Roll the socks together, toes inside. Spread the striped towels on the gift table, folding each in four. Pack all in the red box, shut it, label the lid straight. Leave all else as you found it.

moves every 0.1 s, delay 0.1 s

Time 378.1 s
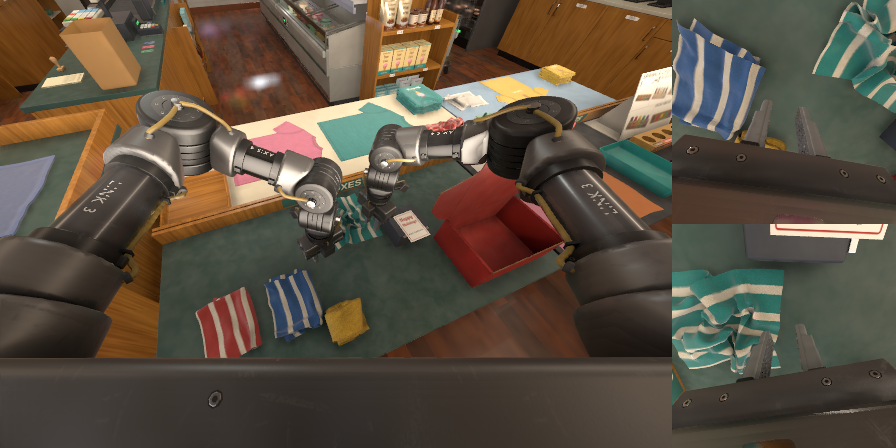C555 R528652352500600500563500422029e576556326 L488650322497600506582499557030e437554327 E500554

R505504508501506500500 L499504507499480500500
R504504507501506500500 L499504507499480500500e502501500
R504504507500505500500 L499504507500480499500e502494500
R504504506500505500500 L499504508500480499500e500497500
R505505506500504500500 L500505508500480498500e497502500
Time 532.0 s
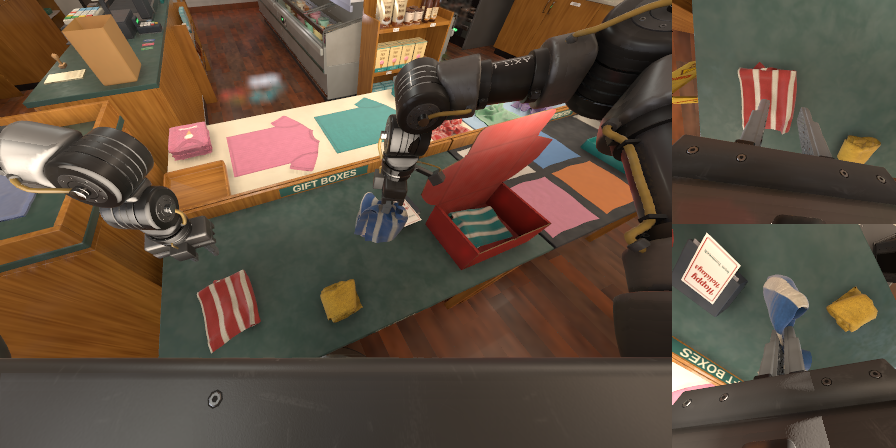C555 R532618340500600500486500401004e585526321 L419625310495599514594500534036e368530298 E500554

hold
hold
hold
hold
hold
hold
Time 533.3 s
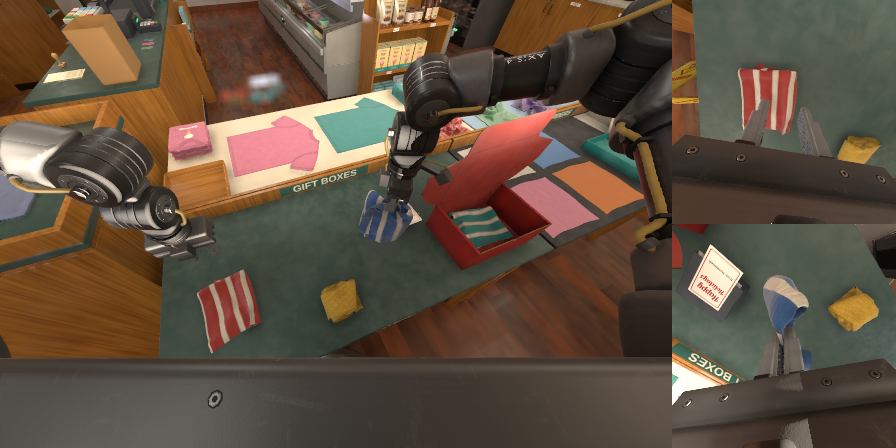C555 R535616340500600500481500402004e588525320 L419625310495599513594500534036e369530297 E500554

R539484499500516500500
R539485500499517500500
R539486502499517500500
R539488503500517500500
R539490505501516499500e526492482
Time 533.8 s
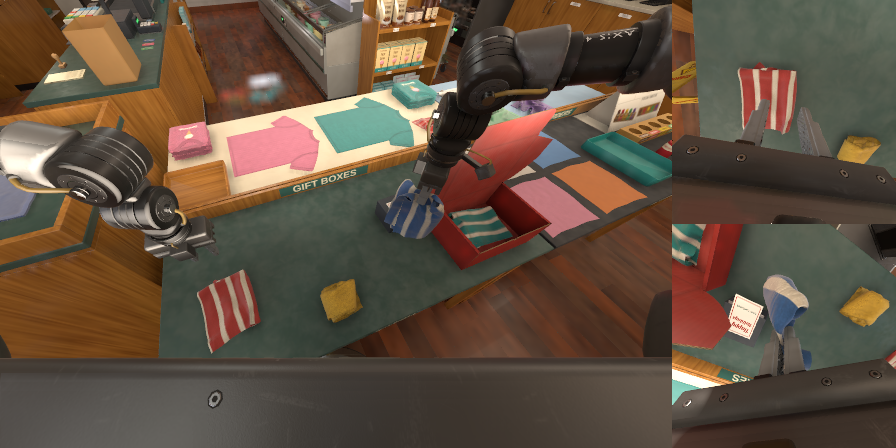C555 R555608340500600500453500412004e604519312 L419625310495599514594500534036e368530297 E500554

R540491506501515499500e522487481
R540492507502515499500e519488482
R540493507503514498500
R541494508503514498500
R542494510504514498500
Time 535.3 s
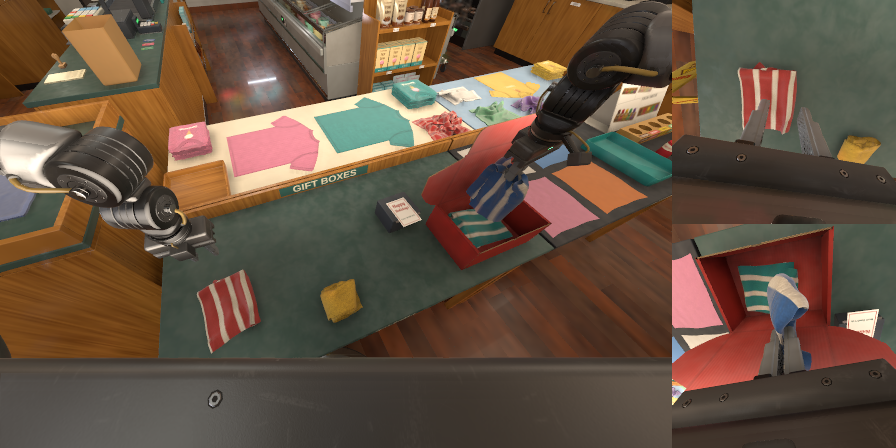C555 R613603356512599511411515457004e628519294 L419625310495599514594500534036e368530298 E500554

R535509515503506497500
R533512514503504497500
R531517514503502497500
R529523513
R528529513502500498500e502524507
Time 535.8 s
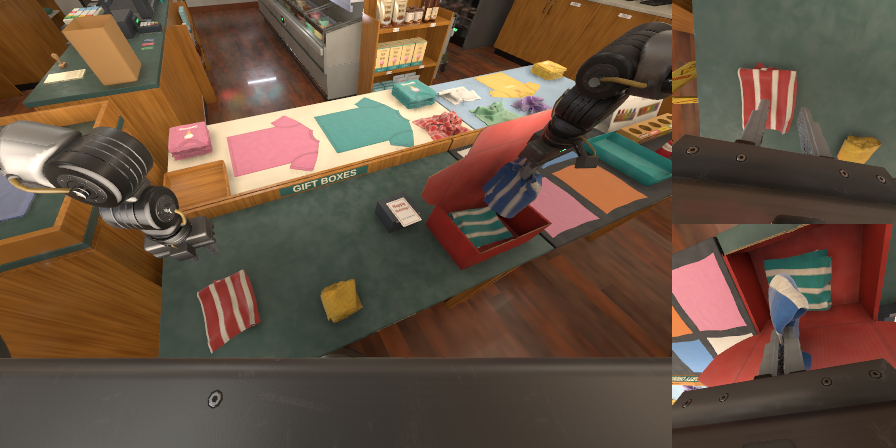C555 R632610364518597515408522467004e629525296 L419625310495599514594500534036e368530298 E500554

R526532512502500497500e504530505
R520528509
R514521506
R506510503501500499500
hold
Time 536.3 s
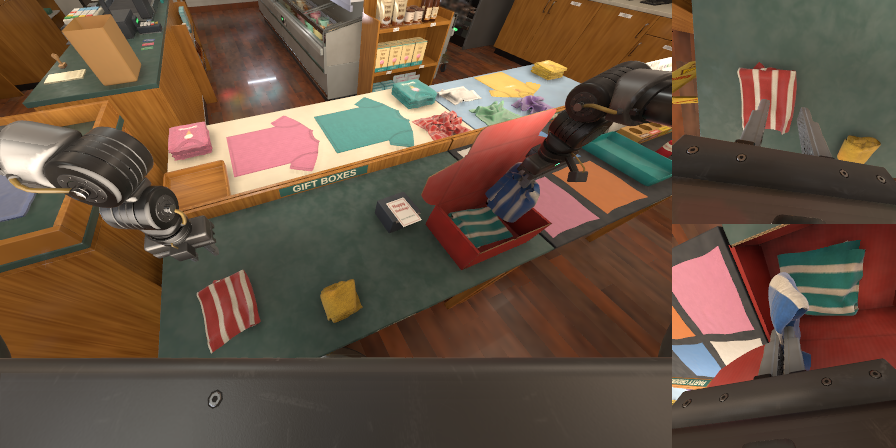C555 R642623368521597516409525467004e629536299 L419625310495599514594500534036e368530297 E500554

hold
hold
hold
hold
R500500500
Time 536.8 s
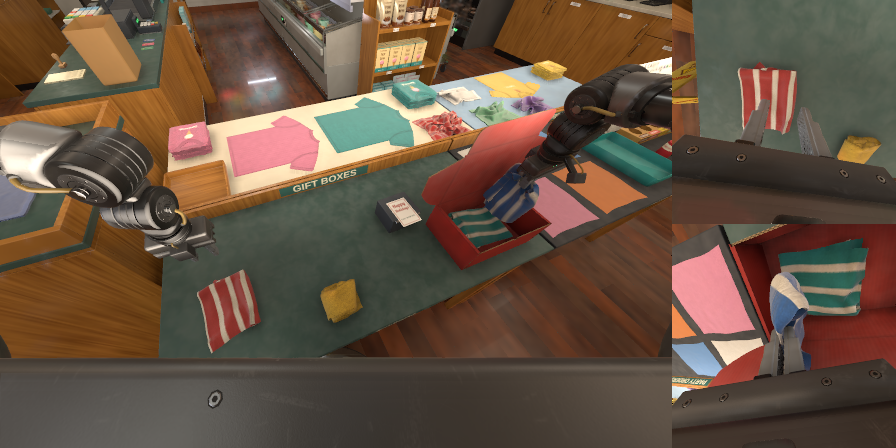C555 R642623369521596517409526467004e629537299 L419625310495599514594500534036e368530297 E500554

R500500500
hold
hold
hold
hold
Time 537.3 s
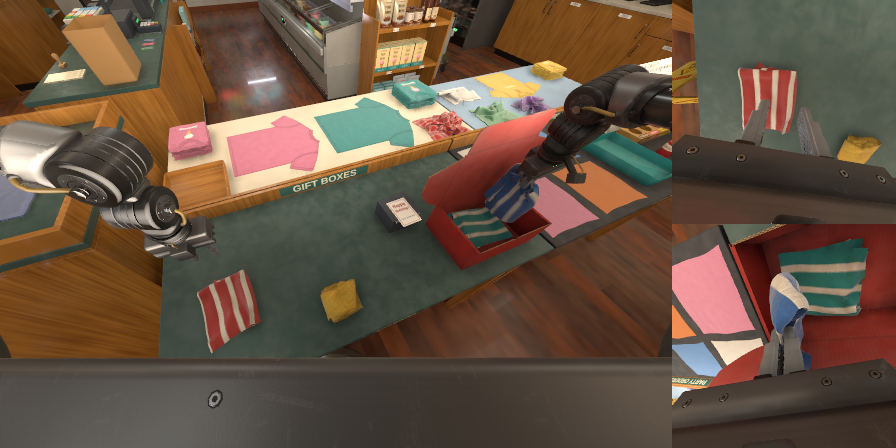C555 R642623369521596517409526467004e629537299 L419625310495599514594500534036e368530298 E500554

hold
hold
hold
hold
R500507500
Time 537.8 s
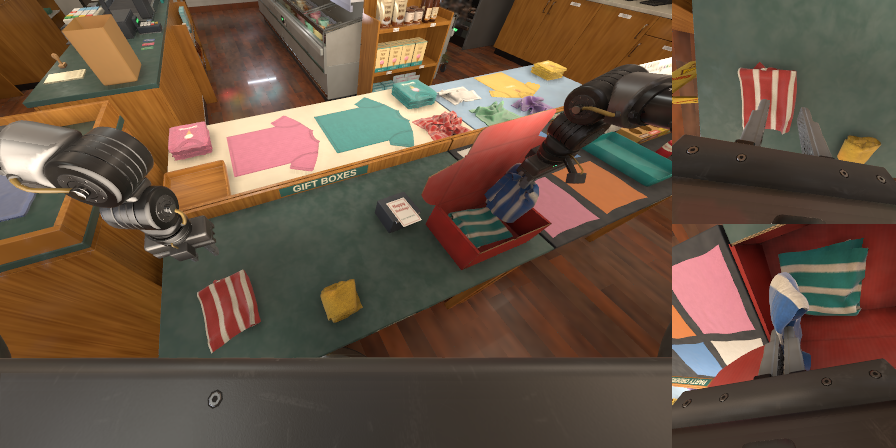C555 R642623369521596517409526467004e629537299 L419625310495599514594500534036e368530298 E500554

R501515500e503514499
R500523500
R498526499
R489526496500500501500
R481523493
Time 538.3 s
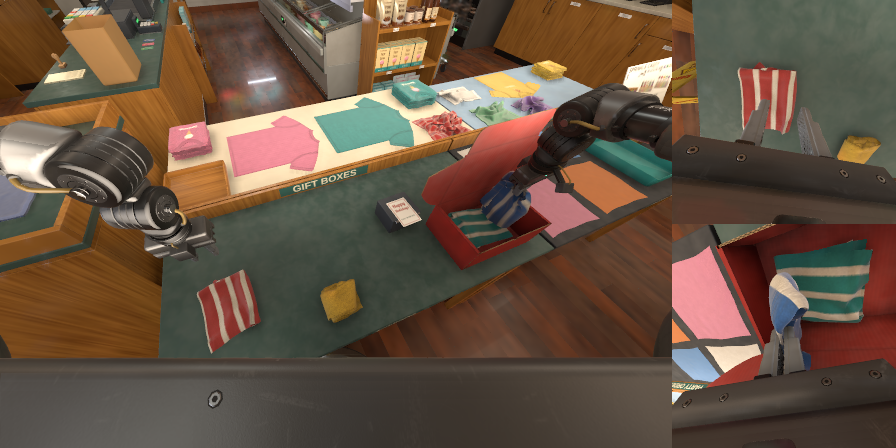C555 R642633368521596516409526467004e629543300 L419625310495599514594500534036e368530297 E500554

R476521491
R474522490500500501500
R475522491
R476522492500500502500
R477522492
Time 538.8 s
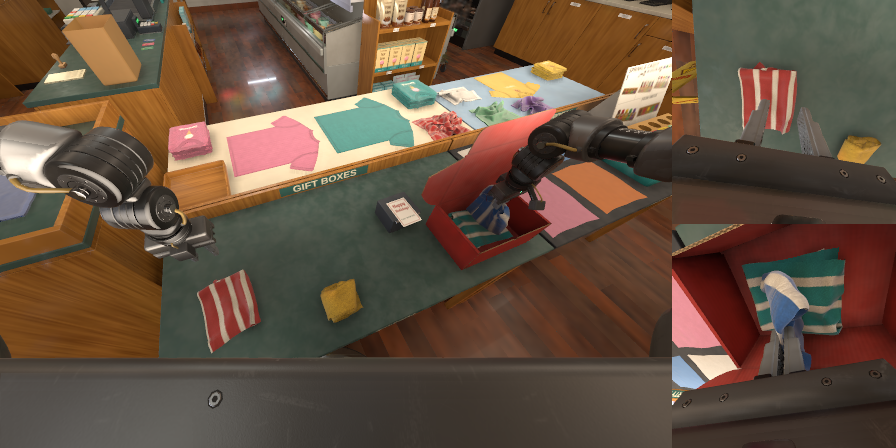C555 R630644364520597516409524467004e630548300 L419625310495599514594500534036e368530298 E500554

R477522491
R477522491500500501500
R478521492
R479523492499500502500e493509506
R480523493e491510508
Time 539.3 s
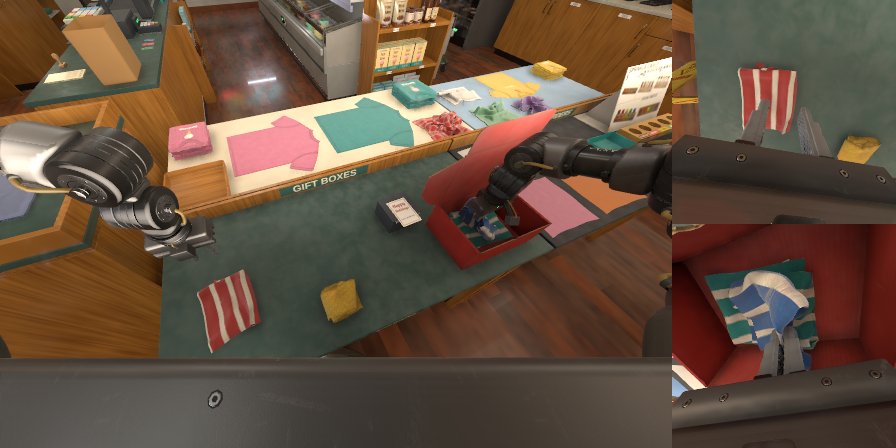C555 R619655360518597516408523467004e629554302 L419625310495599514594500534036e368530298 E500554

R484519494
R489514495500500501500
hold
R498503499
hold
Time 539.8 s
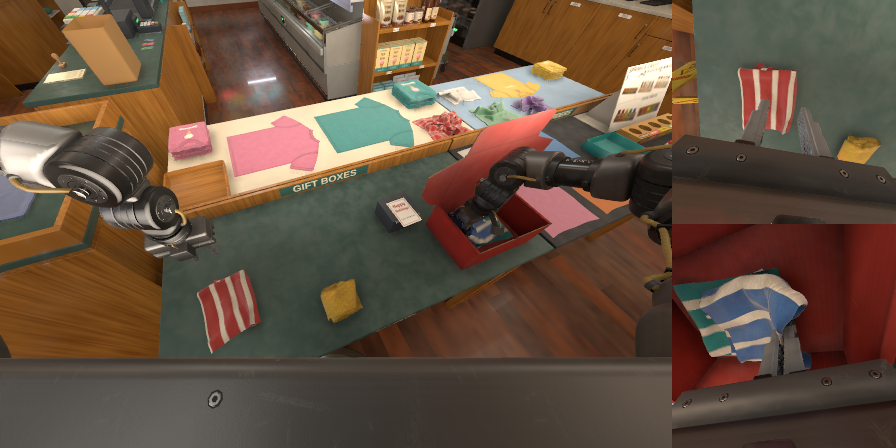C555 R613662358516597515408521466004e626559304 L419625310495599514594500534036e368530297 E500554

hold
R500499500
hold
hold
R500499500
hold
R500499500
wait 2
R499502499498500503500
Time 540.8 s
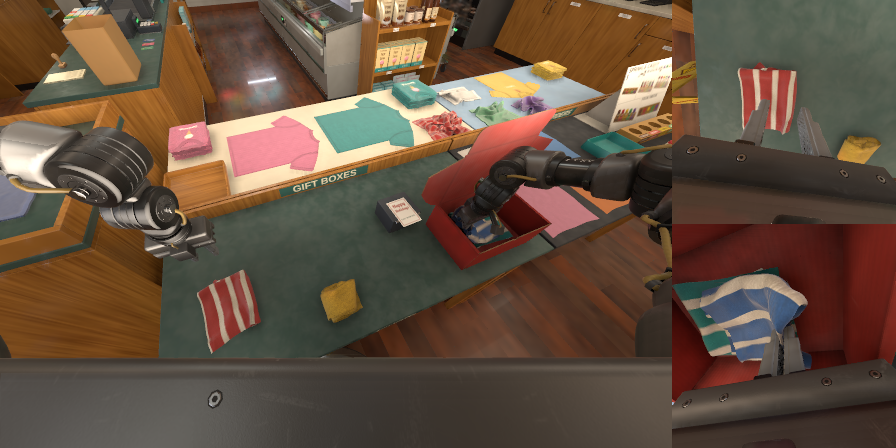C555 R613662358516597515408521466004e626558304 L419625310495599514594500534036e368530297 E500554

R498505499497500507500
R497506499497500509500
R498506499497500509500
R499504499498500506500
hold
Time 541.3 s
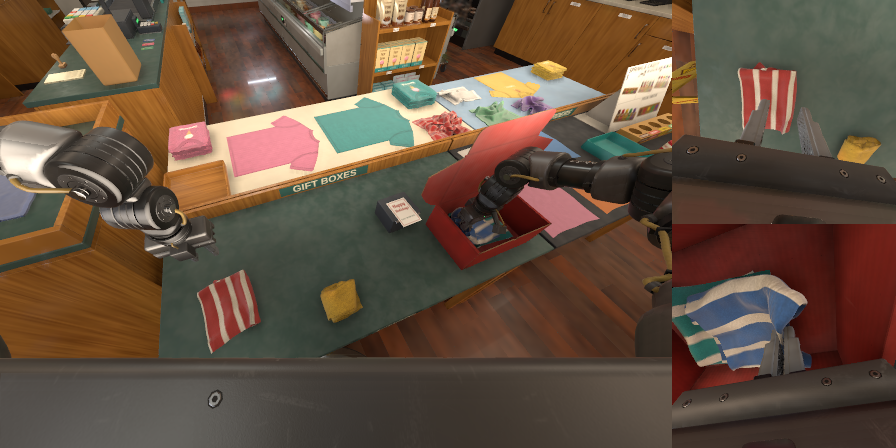C555 R612664358506599511407510465004e627560303 L419625310495599514594500534036e368530297 E500554

R499499500500501501500
hold
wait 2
R499500500500500500540
R498499499500500501540
R497499499500500501540
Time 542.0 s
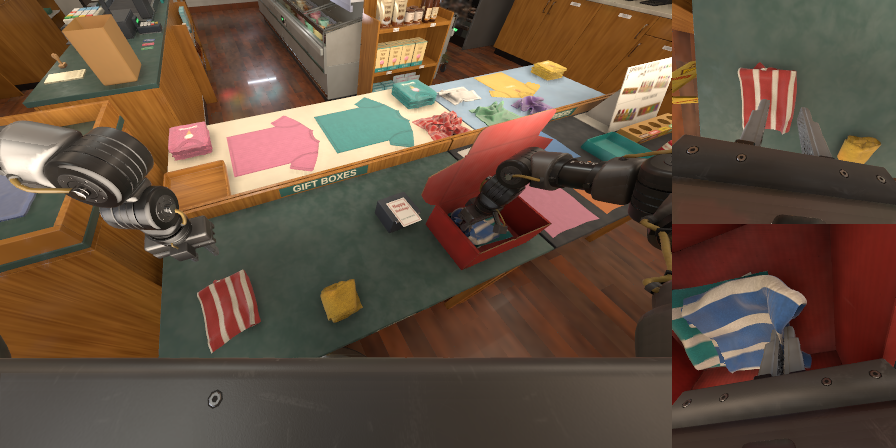C555 R612664357503599510406507466004e627560302 L419625310495599514594500534036e368530298 E500554

R498498499500500501528
R497498499
R497498499
hold
hold
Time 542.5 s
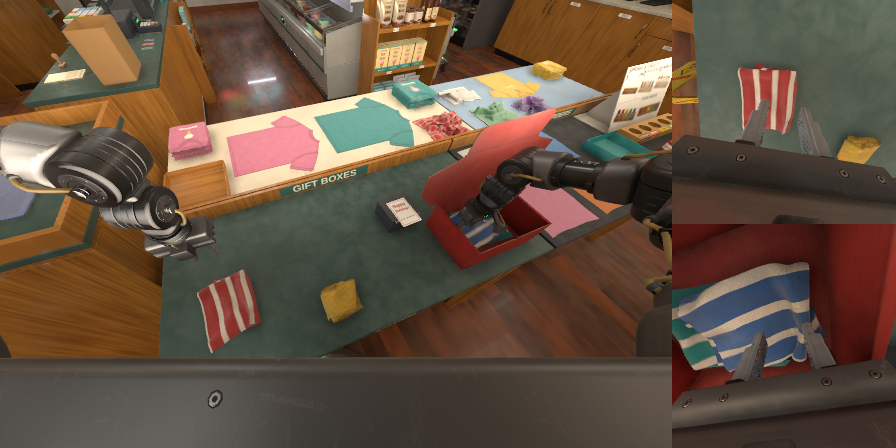C555 R611664357502599510406506466045e628560302 L419625310495599514594500534036e368530298 E500554

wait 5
R500501500
hold
hold
hold
R500490499
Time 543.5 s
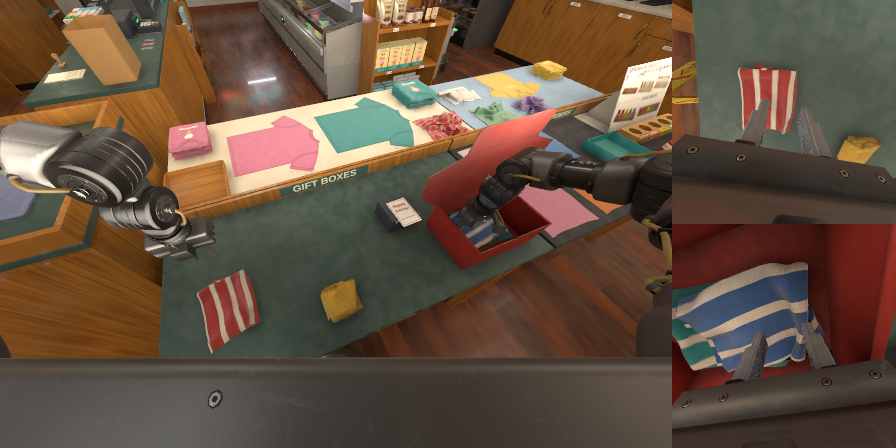C555 R610664357502599510406506466045e627560302 L419625310495599514594500534036e368530297 E500554

R501479499
R502465499500500499500
R503458498
R504454497499500499500e506471494 Le500499500
R505454497498500499500
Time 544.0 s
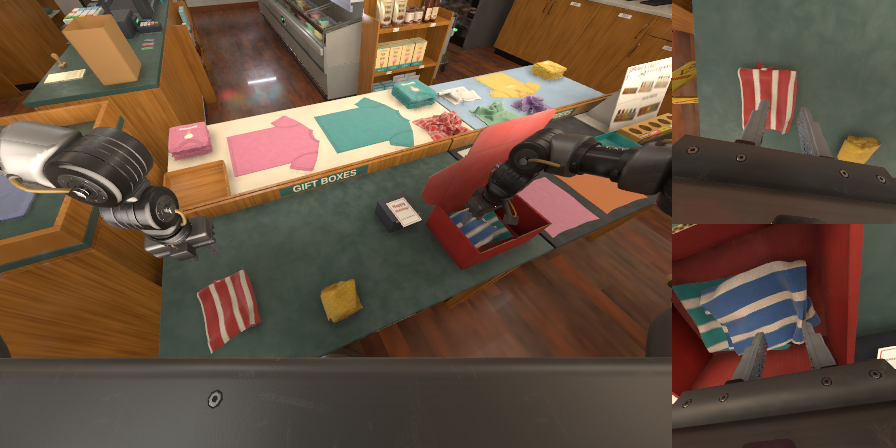C555 R611652356503599511406507466045e630554300 L419625310495599514594500534036e368530297 E500554

R506454496498500499500
R506456496498500499500
R506464496498500499500
R505475497
R503487498
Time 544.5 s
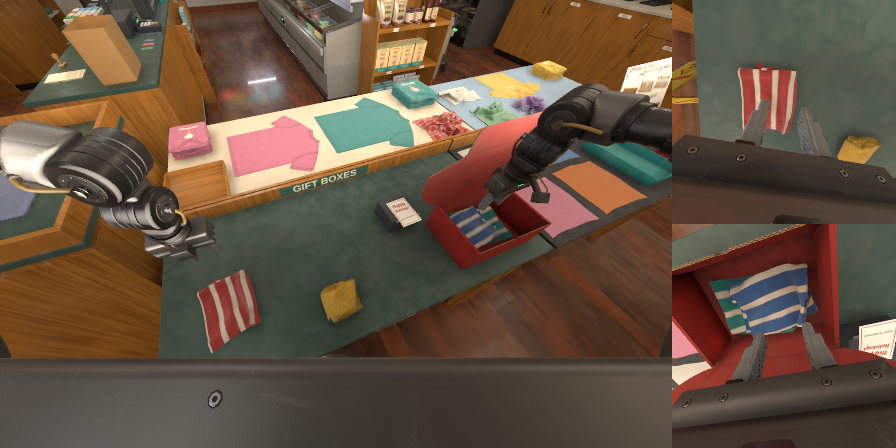C555 R614630355505600508406507465045e633541297 L419625310495599514594500534036e368530298 E500554

hold
hold
hold
hold
R489498494499497500507
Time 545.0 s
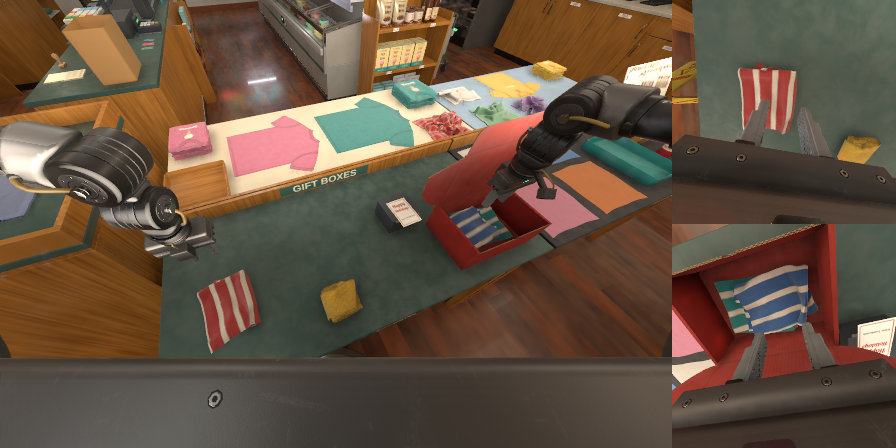C555 R614627354505600508406507465045e633540296 L419625310495599514594500534036e368530297 E500554

R478496487498494500500e497493502
R464494482498491500500e493484504
R455494478497489500500e488482508
R450495477496487500500
R450498479497487500500
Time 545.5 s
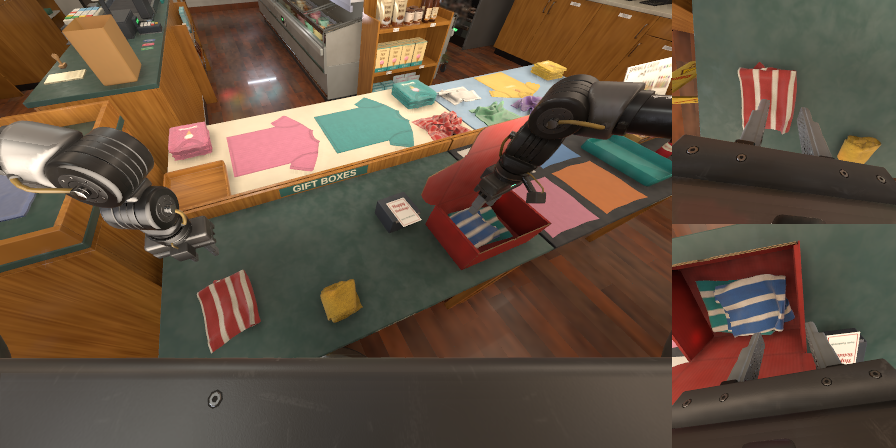C555 R600625347504600505412506453052e631535298 L419625310495599514594500534036e368530298 E500554

R448501482497486501500
R447505485498485501500
R445507488498484502500
R444510490498484502500e467503525
R445512493498485502500e464503525
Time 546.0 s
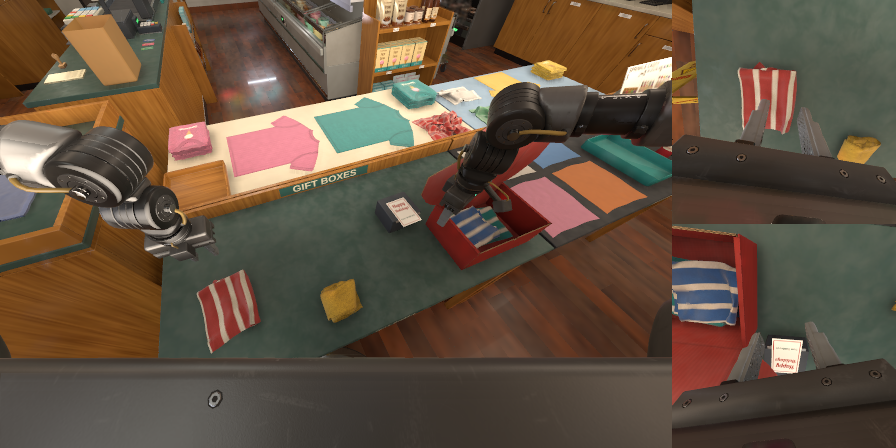C555 R573626339502600502426503432052e620534306 L419625310495599514594500534036e368530298 E500554

R446513494499485502500
R448514495499486501500
R449514496499488501500
R449516498500491501500
R450518500501493500500
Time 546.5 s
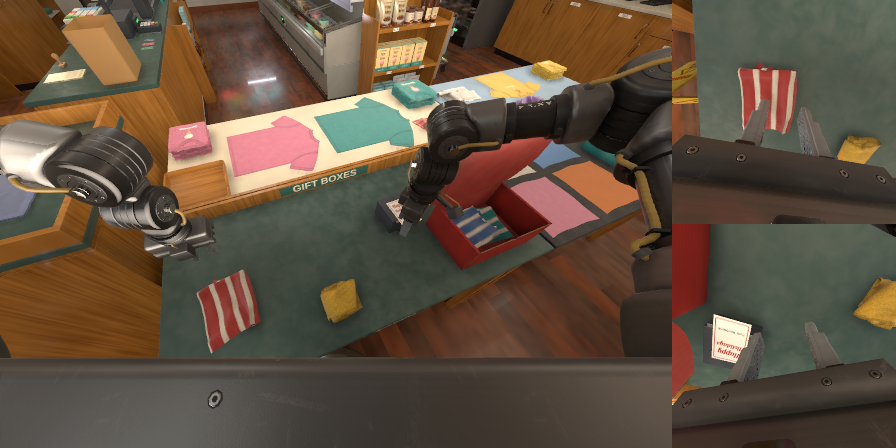C555 R547633336501600500444500417052e601538318 L419625310495599514594500534036e368530298 E500554

R450520503501494500500e451513516
R451522504501495500500
R451523506501495500500
R451526508501495500500
R452527511502494500500
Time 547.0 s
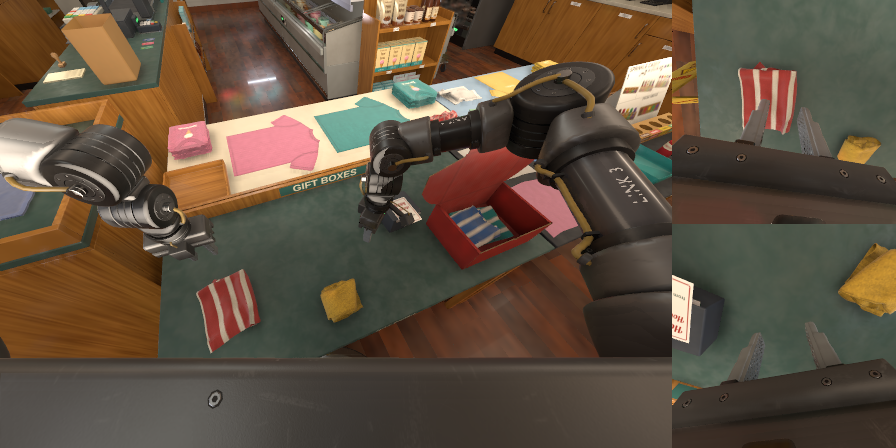C555 R523643338501600501452502412052e577545326 L419624310495599514594500534036e369529297 E500554

R454528511502494500500
R462523510501495500500
R474517507501497500500
R487509504
hold
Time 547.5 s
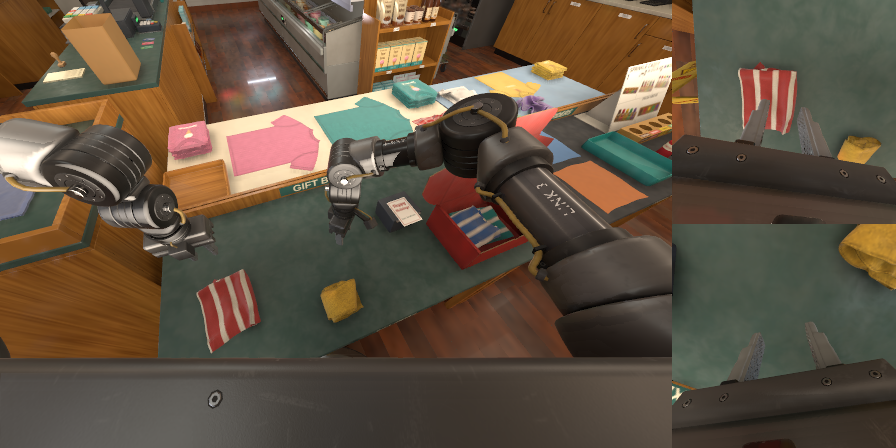C555 R504655343501600503459503409052e556555327 L419624310495599514594500534036e369530297 E500554

hold
hold
hold
B500500503
B500500510
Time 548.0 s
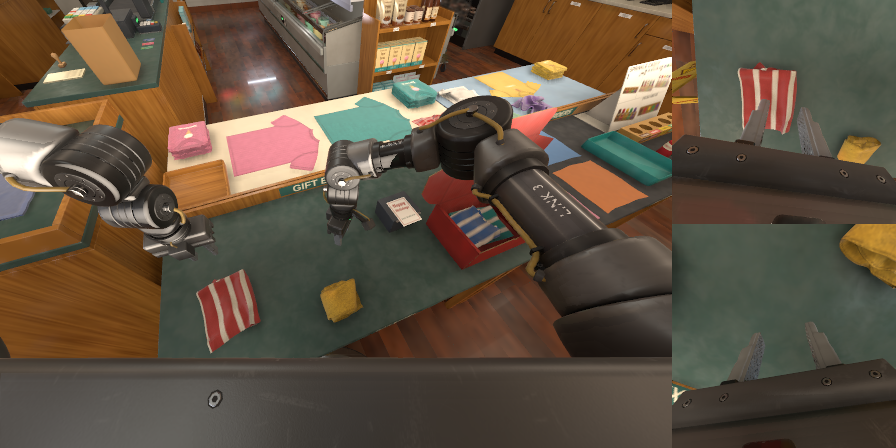C555 R504655343501600503459503409052e554556327 L419624310495599514594500534036e368530297 E500554

B500500522
R499500500 L499500499 B500500535
B500500546
B500500556
L499500499 B500500564
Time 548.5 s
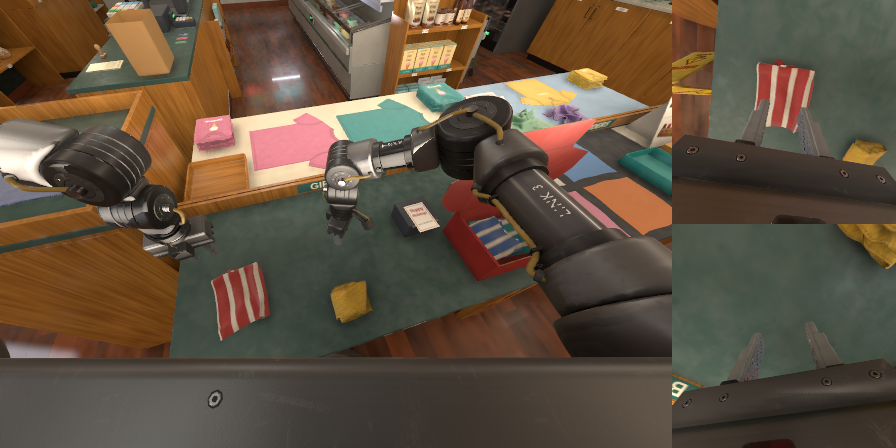C555 R504655343501600503459503409052e556556325 L419624310495599513594500534036e370530300 E500554

R499499500 B500500571
L500499499 B500500576
B500500580
L499500499 B500500582
B500500582
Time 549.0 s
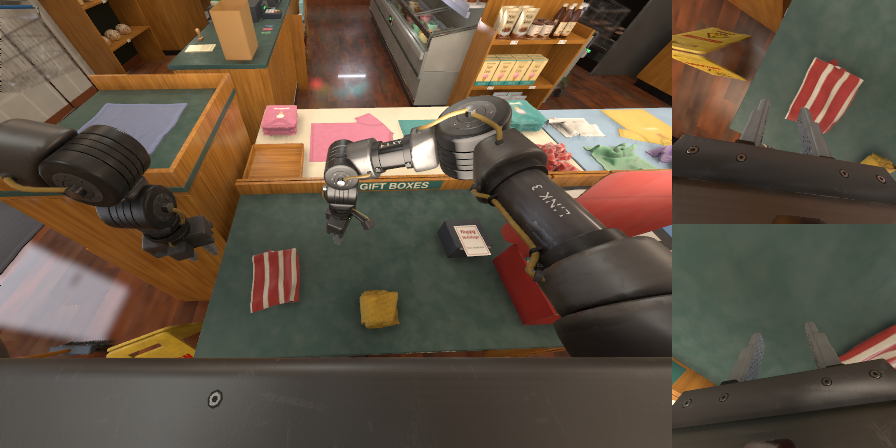C555 R503655343501600503459503409052e557556325 L419624310495599513594500534036e371530301 E500554

B500500579
B500500575
B500500570
B500500562
B500500553
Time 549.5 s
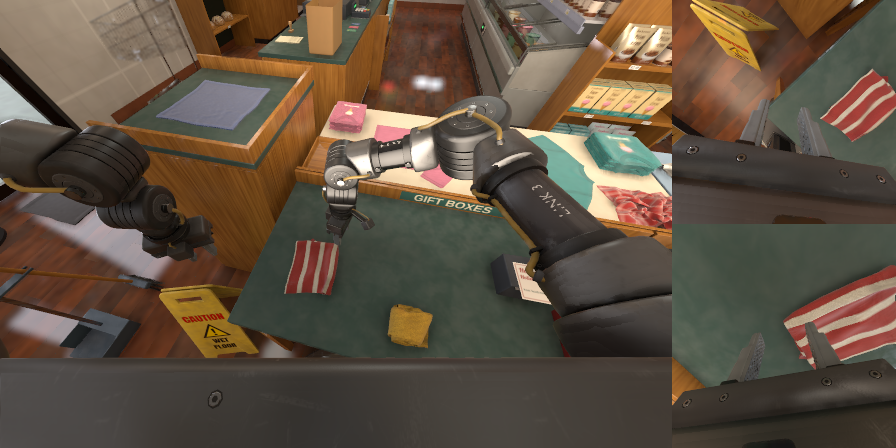C555 R503655343501600503459503409052e556556325 L419624310495599514594500534036e370530300 E500554

B500500543
R502500500 L502499501 B500500532
B499500519
B499500508
R502500500 L502500500
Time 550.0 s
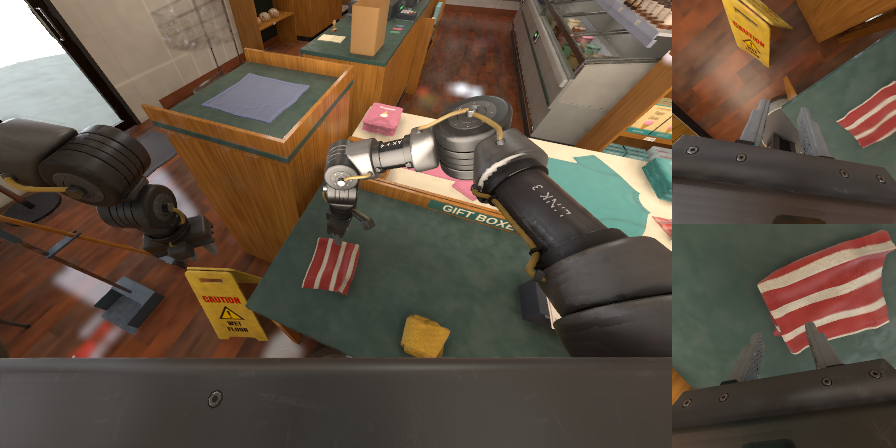C555 R504655343501600503459503409052e555556326 L419624310495599514594500534036e369530297 E500554

hold
hold
hold
hold
hold
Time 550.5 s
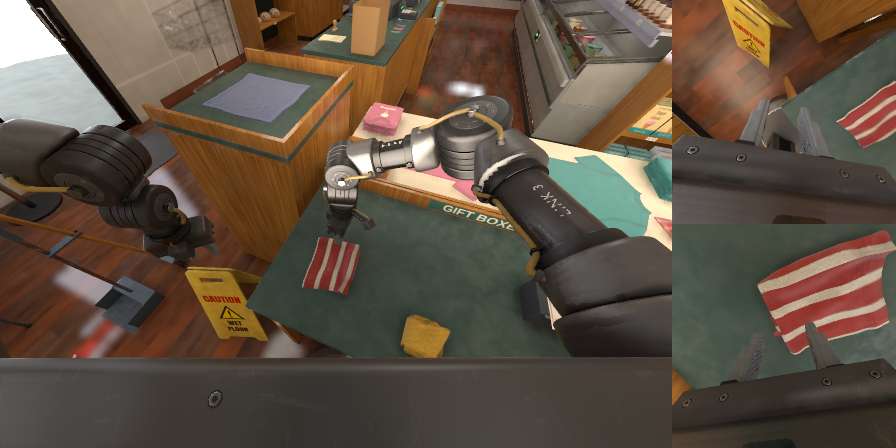C555 R504655343501600503459503409052e554556327 L419624310495599514594500534036e368530297 E500554

hold
R500506501499498500503
R499513503499495500500
R498522504498491501500
R498527504498490501500
